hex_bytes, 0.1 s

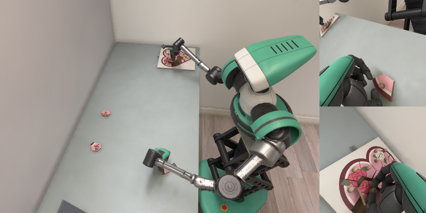R 101 1074 1590, 0 100 -1, -15 1 99, 1, tips 17 34 106, 19 57 108, 6 44 67, -10 41 59, -21 41 54. L 26 1087 680, 0 100 1, -43 1 -90, 10, tips 18 -29 107, 18 -65 107, 6 -43 74, -10 -40 66, -21 -39 59. Base. Camera 1942, 0 70 71, 100 0 0

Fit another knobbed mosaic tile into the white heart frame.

7EB84D814804801835FFF800800800800800800800800800800800800800800800800800800800800800E48800800800800800800800800800800800800800800800800800800
